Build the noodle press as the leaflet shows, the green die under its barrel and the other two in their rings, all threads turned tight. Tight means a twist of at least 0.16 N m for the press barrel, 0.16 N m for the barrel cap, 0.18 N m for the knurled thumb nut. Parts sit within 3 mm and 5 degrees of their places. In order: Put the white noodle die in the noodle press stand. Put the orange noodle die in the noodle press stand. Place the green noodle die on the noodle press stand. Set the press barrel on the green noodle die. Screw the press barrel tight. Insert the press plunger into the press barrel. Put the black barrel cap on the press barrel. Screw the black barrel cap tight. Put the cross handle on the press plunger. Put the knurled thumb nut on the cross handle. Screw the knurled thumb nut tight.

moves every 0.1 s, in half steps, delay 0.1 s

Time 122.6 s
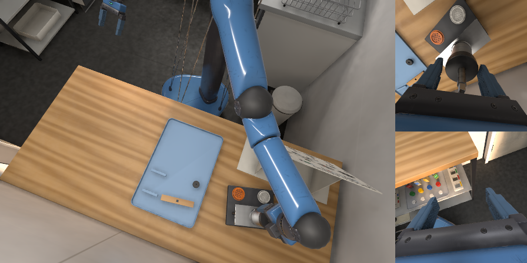C570 R404704452463571440415501553094e506669493 L568678238499600500567501426070e545622314

L500500500500398500500
L500500500500414500500
L500498500500434500460
L499500502502464501460
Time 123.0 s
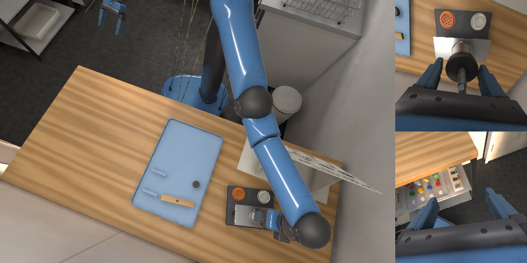C570 R404704452463571440415501553094e506669493 L568678238500600500599500488070e545623315

L500498500500490500460
L500498500500500500500
hold
hold
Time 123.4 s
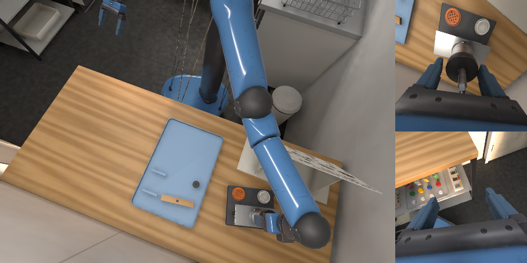C570 R404704452463571440415501553094e506669493 L568678238499600500600501497070e545623314

hold
L500500500500500500460
L497500501500500500490
L497500501500500500490
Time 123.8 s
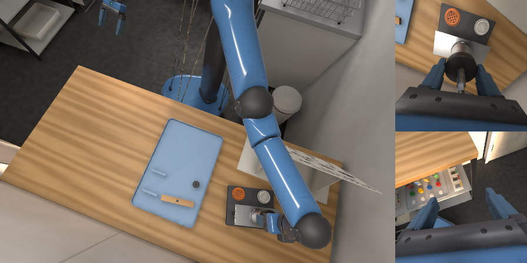C570 R405704452463571440415500553094e506669493 L568678238500600500600500498059e545623314

L497500501500506500490
L497500501500534500500
L497500501500564500500
L497500501500588500500
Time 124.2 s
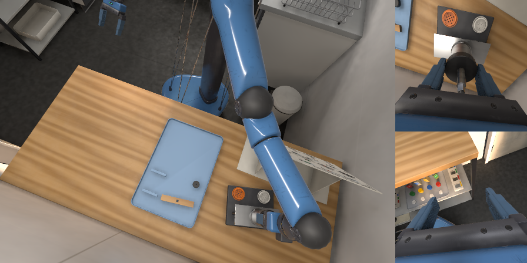C570 R405704452463571440415500553094e506669493 L568678238500600500596500473059e545623314

L497500501500602500500
L497500501500606500500
L497500501500606500500
L497500501500606500500
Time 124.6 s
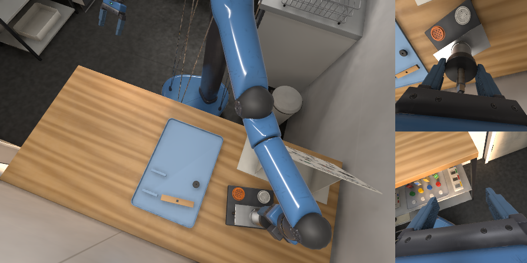C570 R404704452463571440415500553094e506669493 L568678238500600500549500413059e545622314

L496500500500602500500
L496500500499588502500
L496500500499568502500
L499500502498538499500
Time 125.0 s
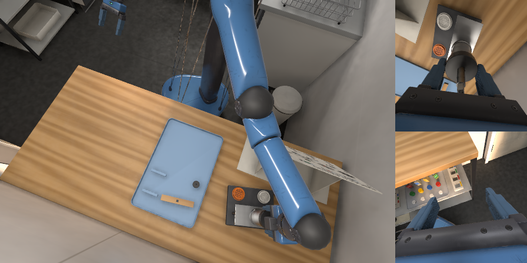C570 R404704452463571440415501553094e506669493 L568678238499600500489500401060e545622314

hold
hold
hold
hold
hold
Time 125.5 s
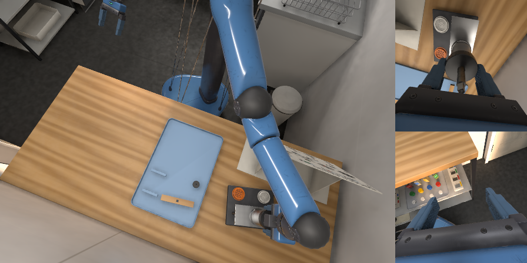C570 R404704452463571440415501553094e506669493 L567678238500600500483500401059e545623314

L499498502
L496496503500500500513
hold
L496496503
hold
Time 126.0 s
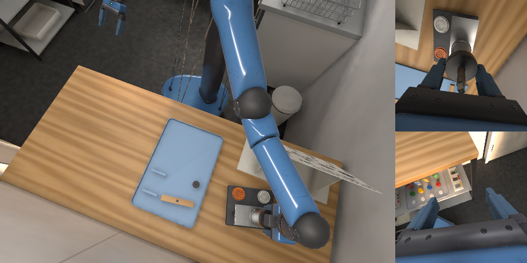C570 R405704452463571440415500553094e506669493 L567678238500600500484500401072e545624315

hold
hold
L501500498
hold
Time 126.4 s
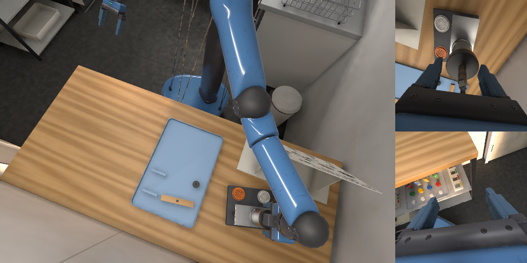C570 R404704452463571440415501553094e506669493 L567678238500600500483500401072e545624315

hold
L497486501
L496474503
L496466503
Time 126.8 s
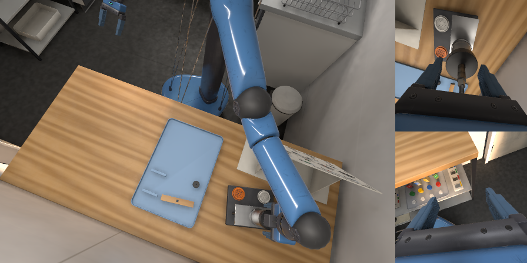C570 R404704452463571440415501553094e506669493 L567675238500600500483500401072e544624315

L495464502
L477472501501500498500
L453486505503500495474
L417514509505500491500
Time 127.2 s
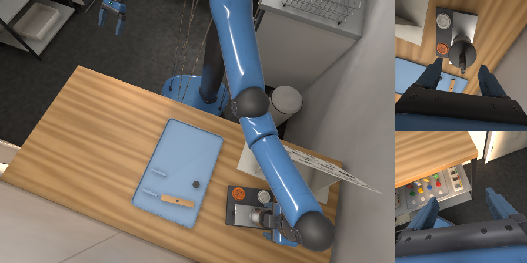C570 R405704452463571440415500553094e506669493 L561670239502600500483501401072e541625315

L391538511506500489500
L380554514506500489500
L383562516503502490500
L389568519500504491500
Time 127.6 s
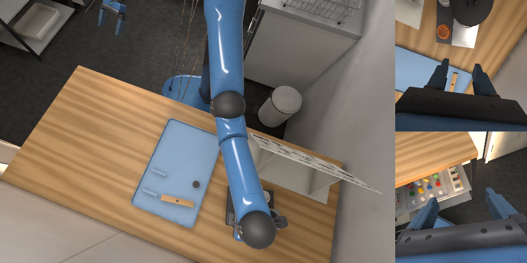C570 R404704452463571440415501553094e506669493 L536681241510599504483505402046e526635318

L392570521497504492500
L393572524497504494500
L395572524497504494500
L396576527494504495500
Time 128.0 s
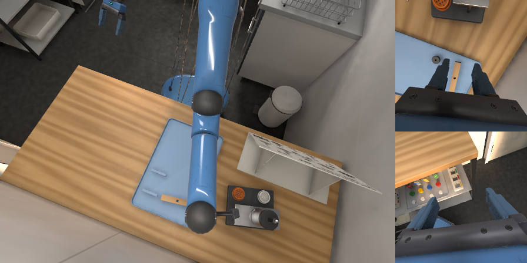C570 R404704452463571440415500553094e506669493 L512696246516599501480504402046e513643325

L401578530492504494500
L419572526494504495500
L440564521495504497500
L467550512
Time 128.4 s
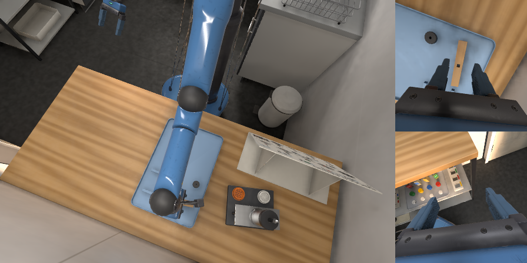C570 R404704452463571440415501553094e506669493 L494713252520598496478501403046e504647331

L488532505
L497512501
L499504502
hold
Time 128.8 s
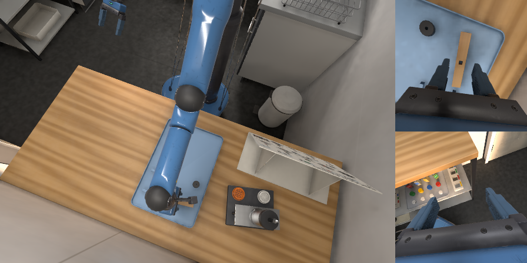C570 R404704452463571440415500553094e506669493 L492717252520598496478500403046e503647331

hold
L501508498
L503520499
L503530499
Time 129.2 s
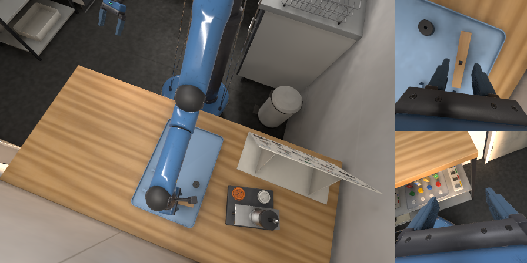C570 R404704452463571440415501553094e506669493 L492719252520598496477500403046e503646330

L503538499498500499500
L503534499
L500528500500500500460
L500518500500500500460
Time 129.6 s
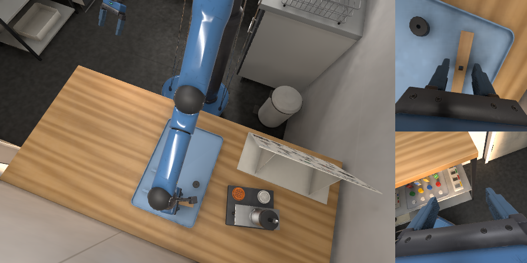C570 R404704452463571440415501553094e506669493 L493727252520598495478500403046e502643327

L500510500500500500460
hold
L500500500500500500469
hold
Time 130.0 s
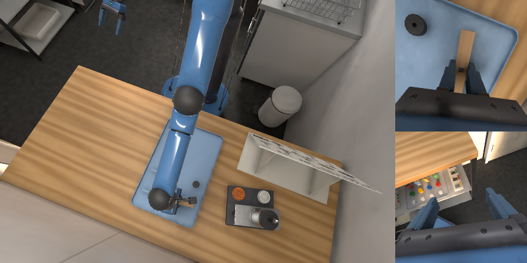C570 R404704452463571440415501553094e506669493 L493728252520598495477500403024e502642326

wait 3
L500488500
L500474500
L503462499
L506448497
